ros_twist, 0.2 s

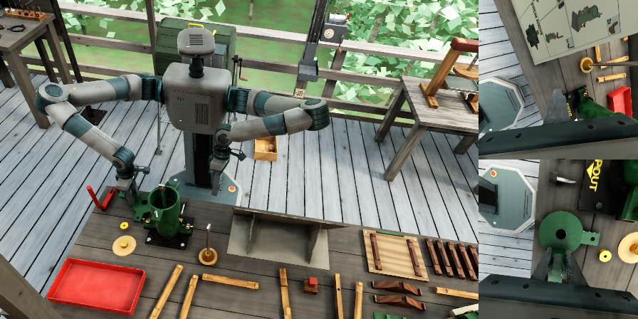R 514 -185 36, 0 0 -100, 100 0 0, 32. L 508 181 165, 34 -5 -94, 93 -14 34, 0. Base. Camera 1307 310 1206, -69 -4 -72, -14 99 8

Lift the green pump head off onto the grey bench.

right_twist: {linear: {x: 0.001, y: 0.002, z: 0.000}, angular: {x: 0.01, y: -0.02, z: 0.00}}
right_gripper: {position: 0.022}
left_twist: {linear: {x: 0.000, y: 0.000, z: 0.000}, angular: {x: 0.00, y: 0.00, z: 0.00}}
left_gripper: {position: 0.000}
cmd_vel: {linear: {x: 0.000, y: 0.000}, angular: {z: 0.00}}
